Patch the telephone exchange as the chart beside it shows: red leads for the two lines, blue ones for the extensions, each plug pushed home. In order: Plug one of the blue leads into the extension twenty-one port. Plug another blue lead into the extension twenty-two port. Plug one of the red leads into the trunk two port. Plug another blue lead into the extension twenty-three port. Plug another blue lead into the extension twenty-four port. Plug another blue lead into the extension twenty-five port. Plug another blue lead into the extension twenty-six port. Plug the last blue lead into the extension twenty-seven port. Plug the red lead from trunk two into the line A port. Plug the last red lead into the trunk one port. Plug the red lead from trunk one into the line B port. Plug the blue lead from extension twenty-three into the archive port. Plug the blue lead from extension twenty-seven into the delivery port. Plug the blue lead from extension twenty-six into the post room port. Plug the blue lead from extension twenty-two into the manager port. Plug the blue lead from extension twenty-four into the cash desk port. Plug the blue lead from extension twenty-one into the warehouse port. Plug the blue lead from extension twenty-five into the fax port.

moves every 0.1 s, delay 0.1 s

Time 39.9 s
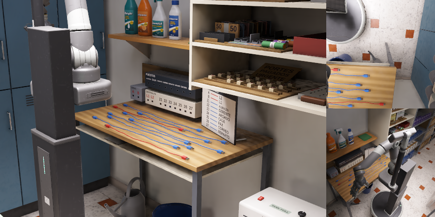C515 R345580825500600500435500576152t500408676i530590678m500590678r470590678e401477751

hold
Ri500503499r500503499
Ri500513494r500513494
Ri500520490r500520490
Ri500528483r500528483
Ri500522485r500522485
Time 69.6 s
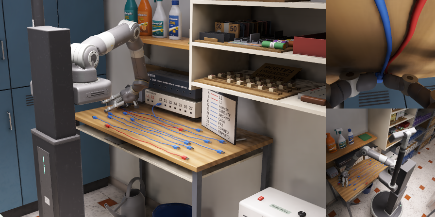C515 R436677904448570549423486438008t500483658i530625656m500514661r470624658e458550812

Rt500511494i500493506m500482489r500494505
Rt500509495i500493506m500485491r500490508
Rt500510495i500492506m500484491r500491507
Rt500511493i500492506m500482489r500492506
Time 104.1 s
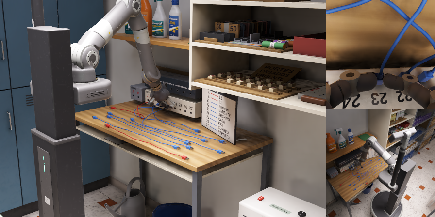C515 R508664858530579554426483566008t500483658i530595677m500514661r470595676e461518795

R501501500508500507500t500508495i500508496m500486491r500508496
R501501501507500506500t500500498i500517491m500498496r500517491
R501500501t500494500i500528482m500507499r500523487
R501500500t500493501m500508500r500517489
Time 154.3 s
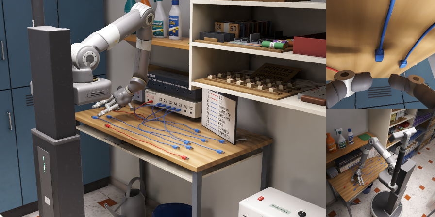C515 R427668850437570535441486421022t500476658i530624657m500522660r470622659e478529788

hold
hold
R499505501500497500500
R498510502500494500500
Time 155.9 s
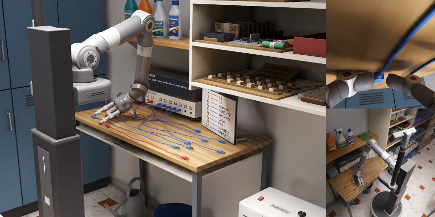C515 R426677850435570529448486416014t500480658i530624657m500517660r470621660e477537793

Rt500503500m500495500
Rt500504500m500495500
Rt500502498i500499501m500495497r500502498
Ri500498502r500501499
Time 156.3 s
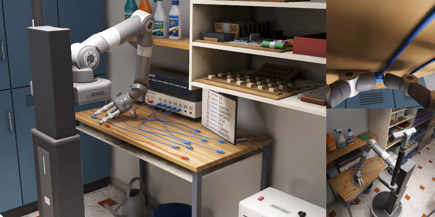C515 R426677850434570529448486416008t500482658i530624657m500513661r470621660e477537793

Rt500504498i500497503m500493496r500499500
Rt500505498i500496504m500492496r500499501
Ri500494505r500498501
Rt500506498i500492506m500491496r500499501
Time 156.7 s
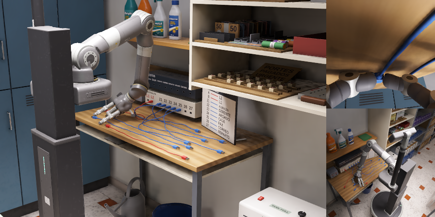C515 R426677850434570529448486416008t500482658i530621660m500513660r470617664e477537793

R500498500t500506497i500492506m500490495r500498501
R502489501500501500500i500492506r500495503
R504478502500503499500t500507496i500493505m500489494r500497502
R510471503500509499500i500492505m500488493r500494504
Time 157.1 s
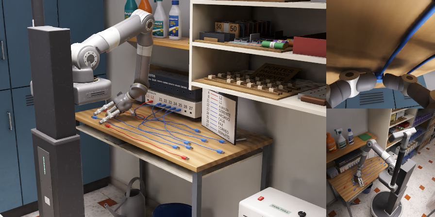C515 R427675851435570529447486416008t500482658i530614665m500513660r470614666e477535793

R517469505500515500500i500492505m500488494r500492505
R521472505500517501500i500492505m500489494r500492505
R521475506501518500500t500508496i500492505m500488493r500492505
R521480507501518500500t500509495i500493504m500486492r500492504
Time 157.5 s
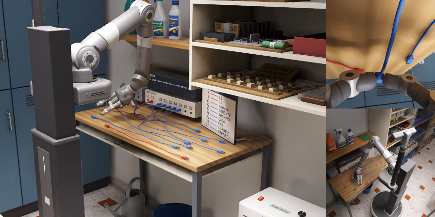C515 R435661853444570543429486431008t500482658i530604672m500513661r470606671e479521781

R521484507501518500500t500510494m500484491e514492473
R522487507501518500500t500511494m500483490
R522488506501518500500r500498501
R521489506500518500500t500512493i500498500m500482489r500498501
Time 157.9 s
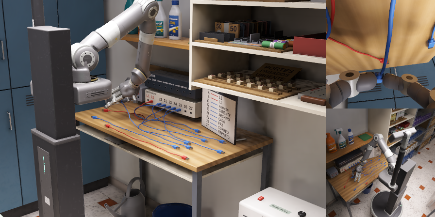C515 R443655856456570556414487450007t500482658i530598675m500513661r470598675e483519772

R520489507500518500500m500481489e491486497
R520489507500518499500t500513492i500498500m500481488r500498501e479480508
R521489508501518499500i500499501m500480488
R523489505501519499500r500498501
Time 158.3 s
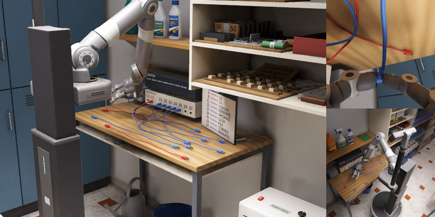C515 R453650860473570566404487475007t500482659i530596675m500513661r470597675e480513770

R525490503500519499500
R527492497500519499500
R531495491500519499500
R536499482500518499500
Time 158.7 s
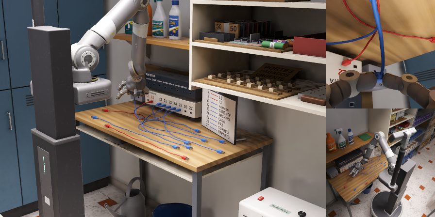C515 R466645860496570571401488507007t500482659i530595676m500513661r470595676e470505773

R540502475500518499500
R540505471500517499500
R540506468500515499500
R540507467500515499500
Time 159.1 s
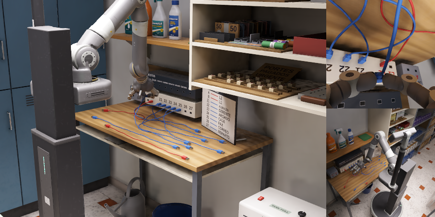C515 R481646851513570570405488529007t500482659i530595676m500513661r470595676e470504771

R540507467500515500500t500512492i500499500m500482489r500499500
R539507468500514500500m500481489e511504489
R540507468500514499500i500499500m500482489e512505489
R541511472499514499500t500509495i500499500m500487493r500499500e513509494
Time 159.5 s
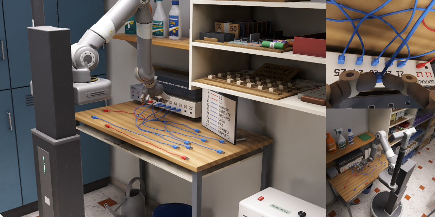C515 R499649836528570566414488549007t500482659i530594676m500513661r470594676e474505767

R542516479499513499500t500507496m500490495
R538523491500510500500
R532526501500506500500t500508495i500501500m500488493r500501500
R523522506t500510494m500486491
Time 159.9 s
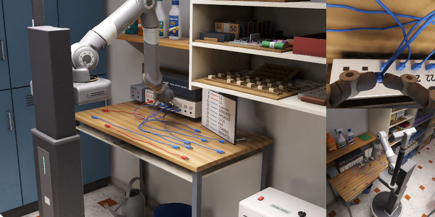C515 R517656827540570559424489564007t500482659i530593677m500513661r470593677e481512765

R514516508t500511493m500484490
R506508505t500512493m500482489
R501502502t500513492m500480488
R500500500500501500500t500512493m500482489
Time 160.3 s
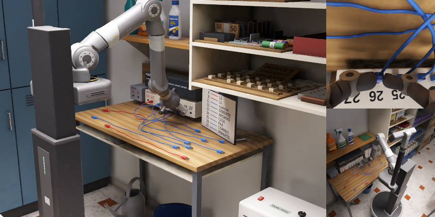C515 R525664830541570558425489566007t500482658i530594676m500513661r470594676e486519768

Rt500508495i500499500m500487493r500499500
Rt500507496m500490495
hold
R500500501500499500500i500501500m500489494r500501500
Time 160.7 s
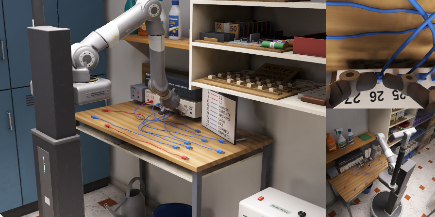C515 R525664830541570558426489566007t500482659i530593677m500513661r470593677e486519769

R502500502501499501500
R504500502501499501500
R504500502501499500500
R503500503501499500500
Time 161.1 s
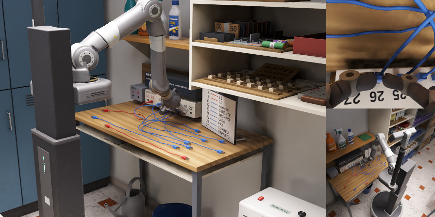C515 R526664831540570559425488565007t500482658i530595676m500513661r470594676e487520767

R503500504
R504500503
R504499503m500488493
R504499503t500509495m500486492
